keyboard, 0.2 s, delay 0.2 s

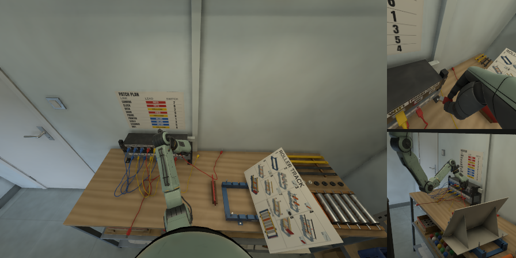R -80 697 557, -14 98 17, 92 7 38, 2, tips 21 41 149, 22 69 150, 8 55 75, -14 52 67. Base. Head 0 41. Camera 901, 0 66 75, 100 0 0

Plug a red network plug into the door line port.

> a44 f3 w4 i2 e7 j1 x2 thumb 1 -3 1 index -1 3 2
